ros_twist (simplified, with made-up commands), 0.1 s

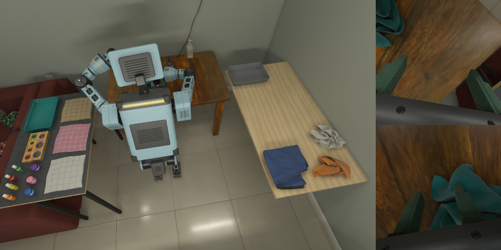R 488 -65 829, 2 0 -100, -1 100 0, 43. L 503 208 1073, 0 0 -100, -43 90 0, 88. Base. Camera -842 -187 2207, 55 -5 -83, -15 -99 -4

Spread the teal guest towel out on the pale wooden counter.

right_twist: {linear: {x: 0.000, y: 0.000, z: -0.016}, angular: {x: 0.00, y: 0.00, z: 0.00}}
right_gripper: {position: 0.043}
left_twist: {linear: {x: 0.000, y: 0.000, z: 0.000}, angular: {x: 0.00, y: 0.00, z: 0.00}}
left_gripper: {position: 0.088}
cmd_vel: {linear: {x: 0.000, y: 0.000}, angular: {z: 0.00}}
